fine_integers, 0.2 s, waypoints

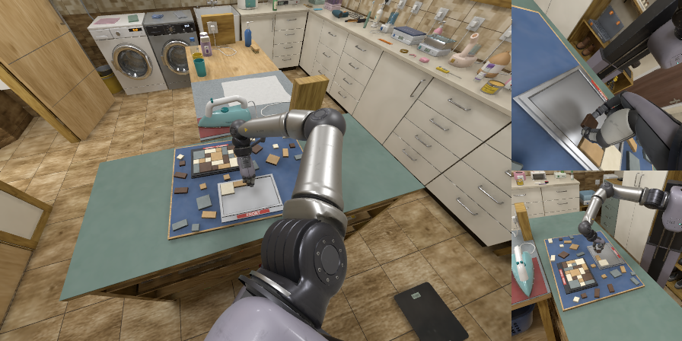R 326 -384 55, 0 0 -100, -71 70 0, 11, tips 13 23 104, 12 56 105, 5 37 53, -8 35 47. Base. Head -57 52. Camera 91 -66 634, 34 -51 -79, -84 -55 0
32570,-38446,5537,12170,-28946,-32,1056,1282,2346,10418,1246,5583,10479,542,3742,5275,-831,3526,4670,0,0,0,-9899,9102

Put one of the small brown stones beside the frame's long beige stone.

32671,-38487,4364,12196,-28939,-31,0,1377,3417,10126,1397,4498,10188,540,3693,5341,-827,3483,4703,9,-4,5,-9897,9102
